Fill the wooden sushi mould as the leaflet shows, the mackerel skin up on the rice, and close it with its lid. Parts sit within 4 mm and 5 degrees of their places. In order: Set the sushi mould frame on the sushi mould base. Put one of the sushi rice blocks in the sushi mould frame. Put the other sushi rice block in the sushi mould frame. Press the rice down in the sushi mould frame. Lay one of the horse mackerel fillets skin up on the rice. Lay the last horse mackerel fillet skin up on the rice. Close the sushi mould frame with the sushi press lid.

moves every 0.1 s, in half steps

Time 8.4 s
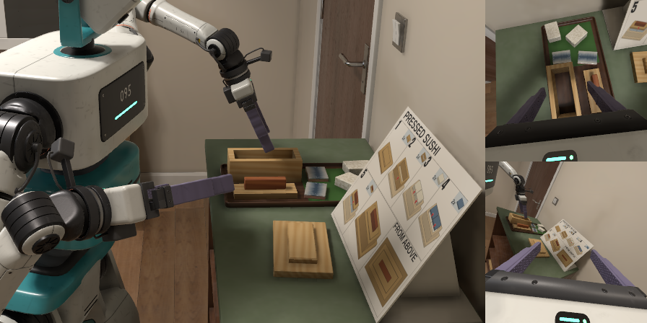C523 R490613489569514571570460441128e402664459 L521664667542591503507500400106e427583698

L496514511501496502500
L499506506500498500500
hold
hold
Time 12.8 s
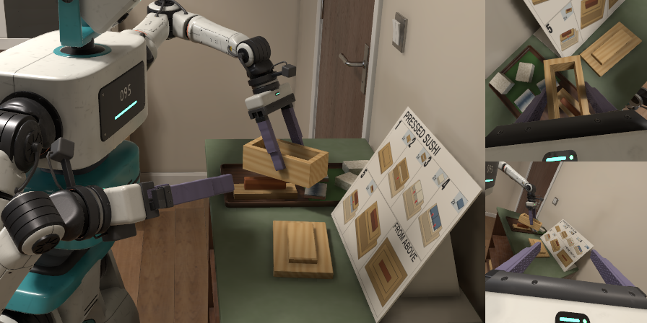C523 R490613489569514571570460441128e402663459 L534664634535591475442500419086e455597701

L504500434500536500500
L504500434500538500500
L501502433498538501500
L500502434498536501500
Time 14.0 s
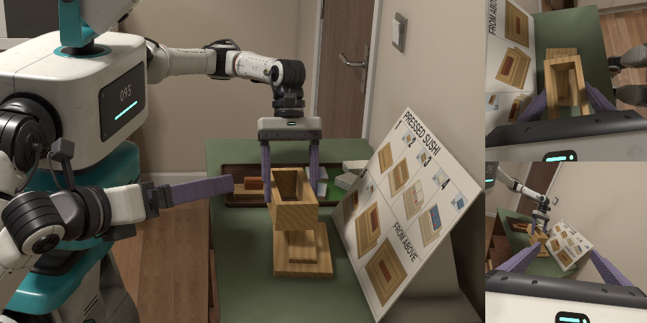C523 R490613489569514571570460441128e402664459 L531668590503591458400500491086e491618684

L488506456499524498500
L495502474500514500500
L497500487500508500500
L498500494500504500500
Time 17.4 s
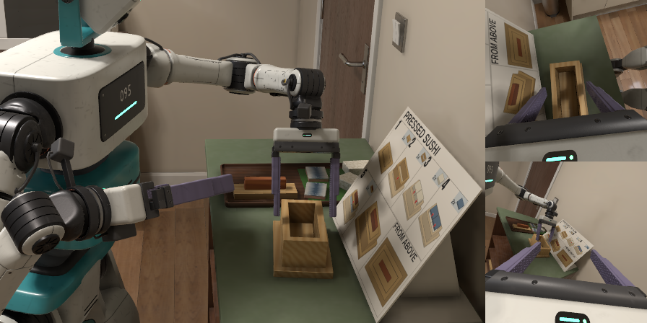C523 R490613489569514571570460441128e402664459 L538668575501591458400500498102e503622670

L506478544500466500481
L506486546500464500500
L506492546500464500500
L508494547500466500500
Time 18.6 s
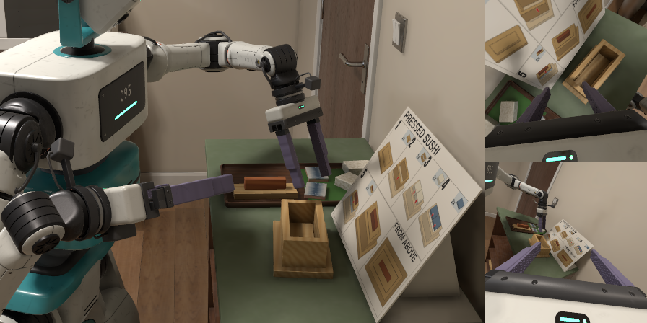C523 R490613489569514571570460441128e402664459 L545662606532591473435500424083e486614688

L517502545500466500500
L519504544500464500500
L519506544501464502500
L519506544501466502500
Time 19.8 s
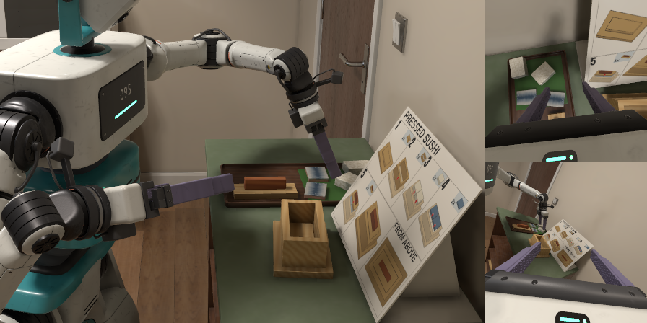C523 R490612489569514571570460441128e402663459 L559667635540591504511500401083e484613690

L523512540502464499500
L525512539502464499500
L528514539500466500500
L528514539500466500500
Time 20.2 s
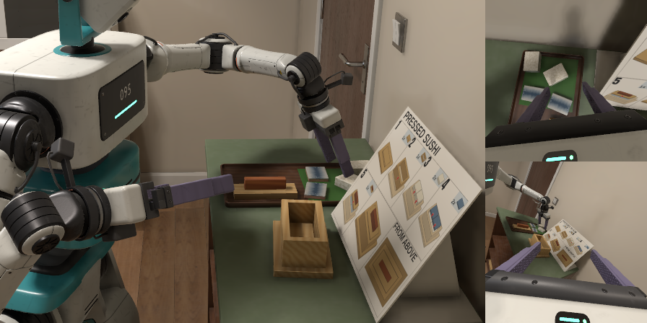C523 R490613489569514571570460441128e402663459 L564670644538591515538500407083e487615687

L527514538500464500500
L525514536502464499500
L522512531502472499500
L516508521500482500500
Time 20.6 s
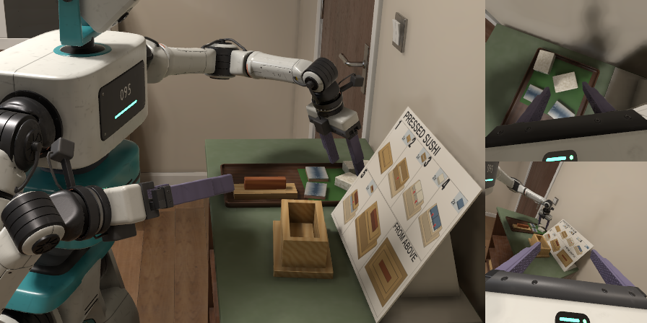C523 R490613489569514571570460441128e402663459 L570673652532591524560500420083e491618684

L510504513500488500500
L505502506
L501502502502498499500
hold
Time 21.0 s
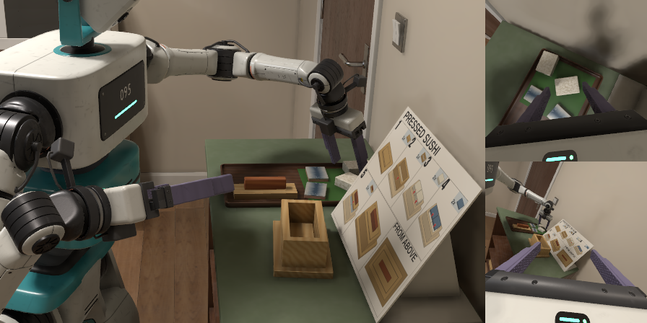C523 R490613489569514571570460441128e402663459 L571673653531591526565500424083e492618683

L500500500500500500500
hold
hold
hold
L508514507
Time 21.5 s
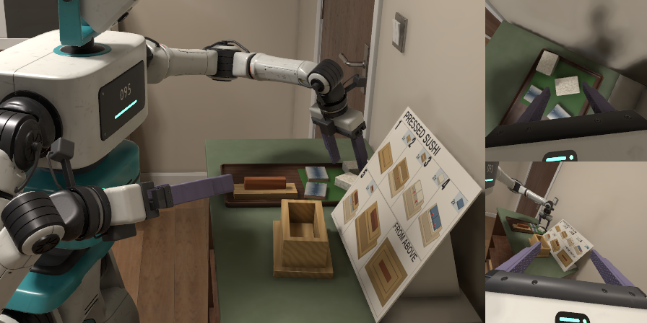C523 R490613489569514571570460441128e402663459 L571673653531591526565500424083e492618683

L515526513
L513534510
L509536505
L504534502
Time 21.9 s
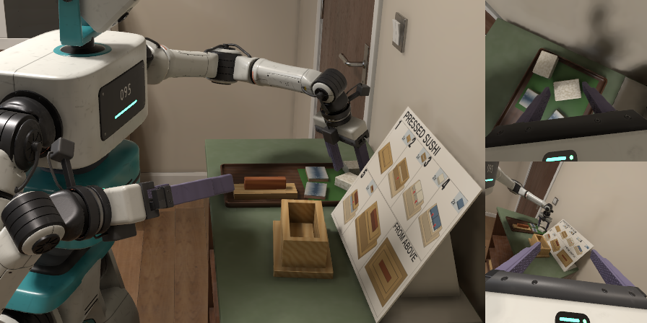C523 R490613489569514571570460441128e402663459 L574680655531591526565500424083e492620682

L500526500
L499514498
hold
L500500500
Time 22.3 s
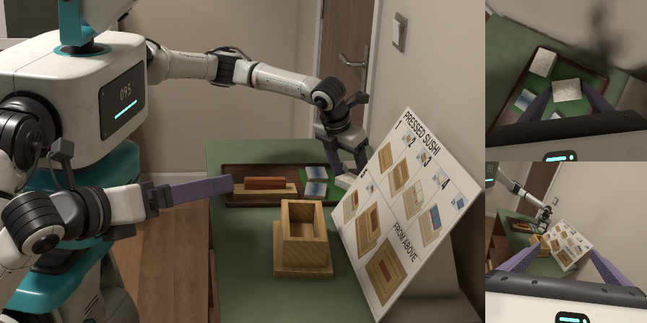C523 R490613489569514571570460441128e402663459 L574684655531591527565500424083e492621682

L500500500500500500481
hold
hold
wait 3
L500500500500500500497
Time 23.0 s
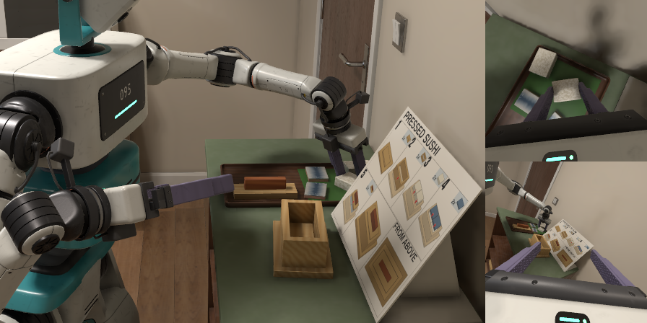C523 R490613489569514571570460441128e402663459 L574684655531591526565500424063e492621682

hold
hold
L500482500
L498458497501502502500
L486438475502508503500
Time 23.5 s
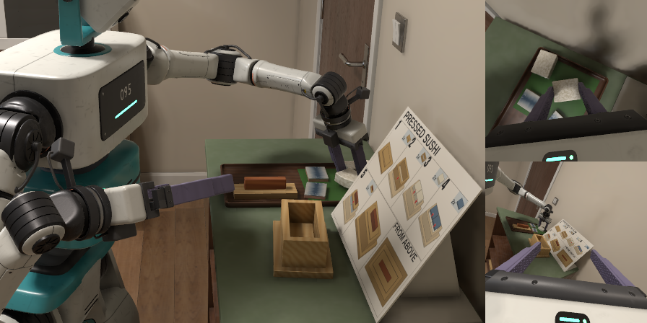C523 R490613489569514571570460441128e402663459 L574680655531591527564501423063e492620682

L474430450506516505500
L466430433511520507500e528478481
L461436424513522510500e537484469
L458444416513524510500e541488461
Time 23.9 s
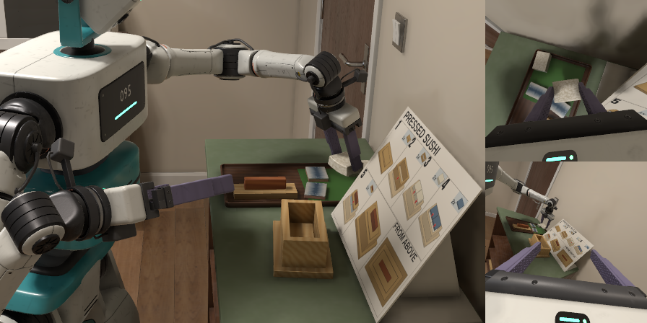C523 R490613489569514571570460441128e402664459 L566665642530591529552509415063e498617678

L456452410515526509500e544474456
L453464407516528508500e544460453
L452474406516528508500e545448447
L451484404516528508500e545446440
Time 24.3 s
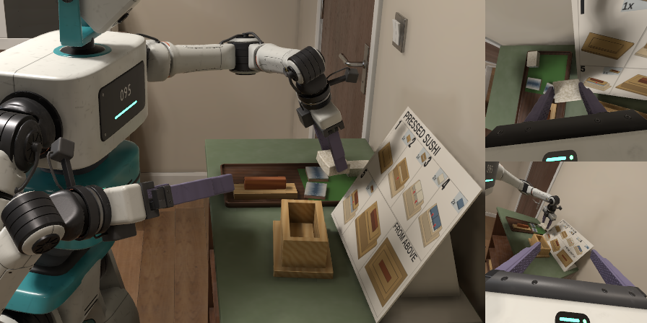C523 R490613489569514571570460441128e402664459 L556656621532589533533522408063e507608668

Re500496500 L452492403518528507500e542448427
L452502403516528505500e541448415
L454510404516528505500e534446410
L456514410515526503500e526444406
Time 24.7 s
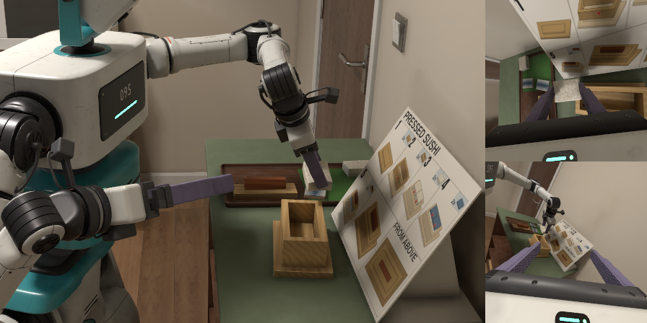C523 R490613489569514571570460441128e402663459 L545656600537585538511536407063e516597649

L462516421512522503500e516444409
L473514445508516501500e506454432
L485510468506510501500e500466457
L492506483e497476477
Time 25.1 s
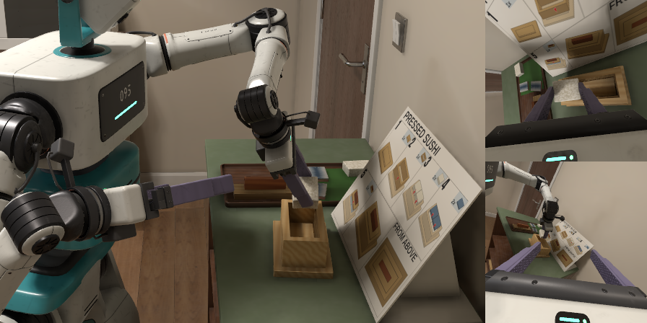C523 R490613489569514571570460441128e402664459 L539659588541582540500544410063e518587633

L497500492498502501500e497486490
L498500497e498492497
hold
L500500500
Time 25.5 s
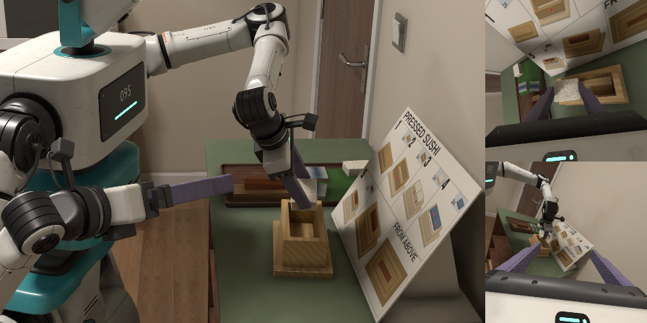C523 R490613489569514571570460441128e402664459 L539660586541582539498544410063e517584632

hold
hold
L500516500e500496490
L500536500e499494483
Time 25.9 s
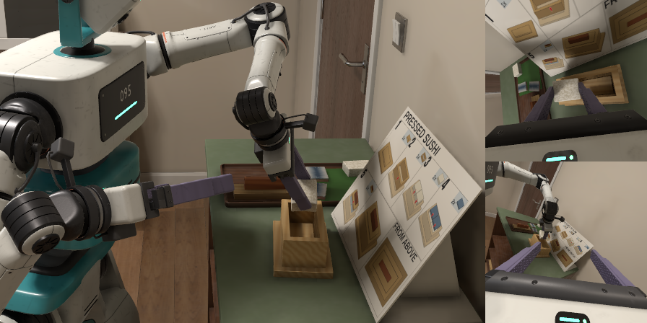C523 R490612489569514571570460441128e402663459 L539661586541582539498543410063e517584632

L500548500502500499500e504508482
L500550500e506522485
L499546498
L499534498500502500514
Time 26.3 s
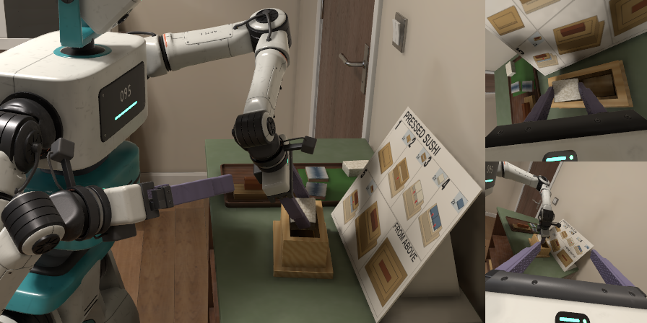C523 R490613489569514571570460441128e402664459 L539671586541582540499544410063e518587628

L500518500
hold
L500500500
hold
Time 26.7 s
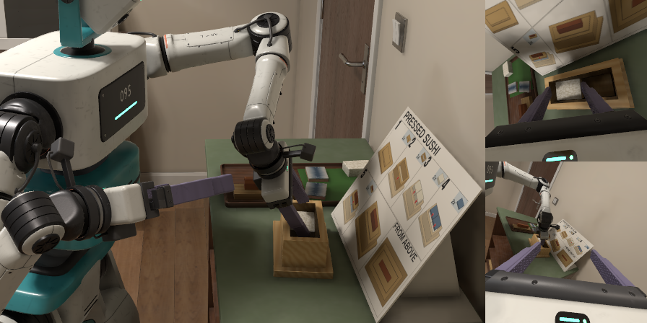C523 R490613489569514571570460441128e402664459 L539674586542582539498544410077e519589628

hold
hold
hold
L500482500
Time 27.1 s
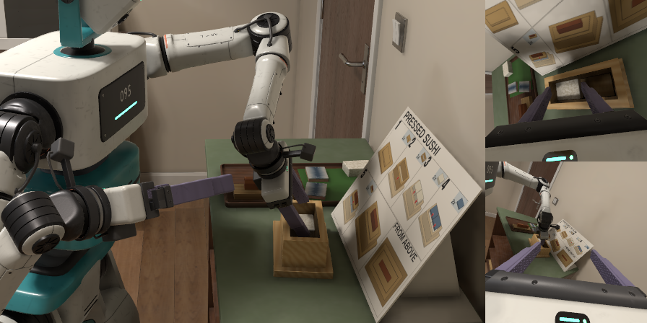C523 R490613489569514571570460441128e402664459 L539674586542582539498544410077e519589628

L498462501
L501444504498498501500
L501440512498494501500
L505454536496482498500
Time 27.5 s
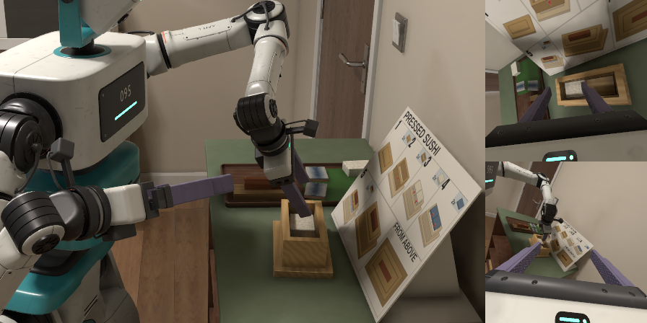C523 R490613489569514571570460441128e402664459 L539662588540583540501543410077e517583632

L509476557493472498506
L508494569493468498500
L510502571494468495500
L513504569494466495500
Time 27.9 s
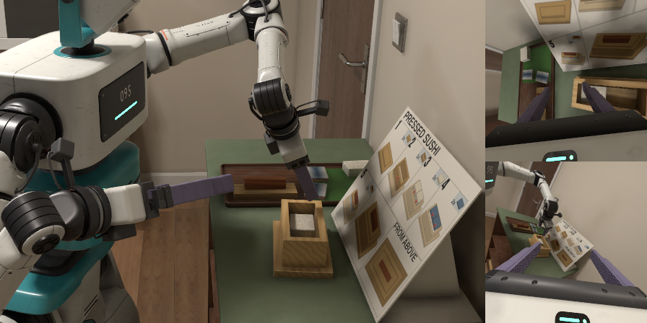C523 R490613489569514571570460441128e402664459 L541660603532584544525537410083e515583644

L514506567494466495500e485504552
L516508566494466495500e482502549
L519506567494468492500
L520506565494468492500
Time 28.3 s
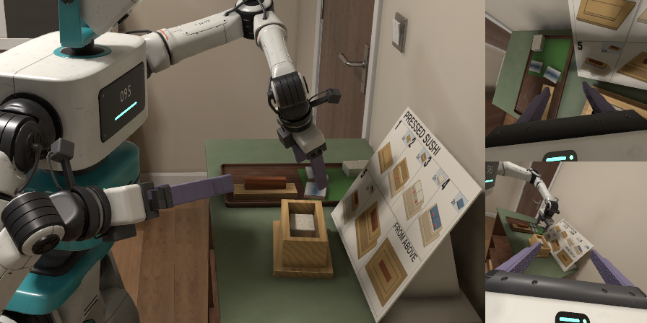C523 R490613489569514571570460441128e402664459 L544662616525585546546531417083e511584656

L522508564495466494500
L523510563495466494500
L524508560497468492500
L527508560497468492500
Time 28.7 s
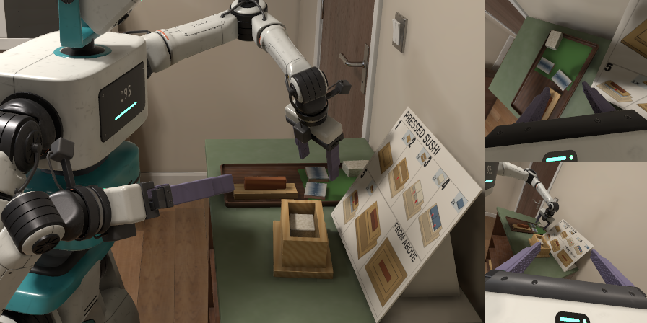C523 R490613489569514571570460441128e402664459 L550664630518586548567525430083e507587664

L529510561498468491500
L529510561497466490500
L530510558497466490500e493504513
L531510557498468491500
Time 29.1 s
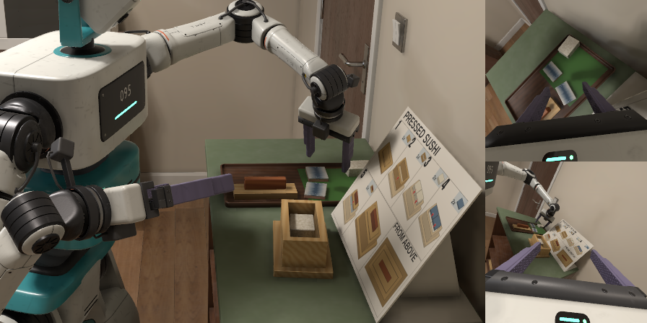C523 R490612489569514571570460441128e402663459 L557666645510586549586518452083e505590669

L536510556500468490500
L536512556500468490500
L537510555500468490500
L537510555500466490500
